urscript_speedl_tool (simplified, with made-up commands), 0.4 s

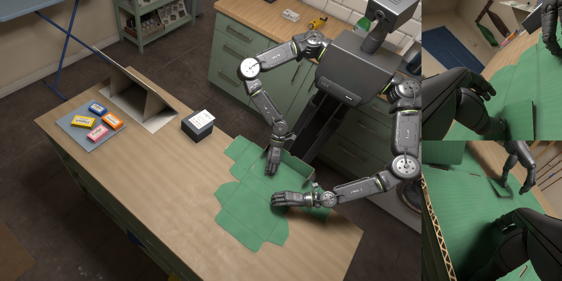R 423 1064 646, 0 100 2, -9 2 -100, 81, tips 12 -11 103, 18 89 104, 3 91 103, -10 89 102, -24 88 86. L 417 1045 461, -46 89 7, 88 46 -12, 38, tips 12 -15 104, 17 -65 105, 3 -65 105, -10 -66 102, -23 -68 92. Base. Camera 1918, 9 81 58, 99 -12 0

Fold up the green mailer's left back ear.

right: speedl(in_tool([0.003, -0.003, -0.002, 0.00, 0.00, 0.00]), a=5)
right: rq_move(0)
right: set_thumb([0.000, 0.000, 0.000])
right: set_index([-0.001, -0.003, 0.000])
right: set_middle([0.000, -0.002, 0.003])
right: set_ring([0.000, 0.000, 0.000])
right: set_little([0.000, 0.000, 0.000])
left: speedl(in_tool([0.004, 0.003, 0.006, -0.02, 0.00, 0.00]), a=5)
left: rq_move(135)
left: set_thumb([0.003, 0.001, -0.001])
left: set_index([0.000, 0.000, 0.000])
left: set_middle([0.000, 0.000, 0.000])
left: set_ring([0.000, 0.000, 0.000])
left: set_little([0.000, 0.000, 0.000])
set_base([0.000, 0.000, 0.002])
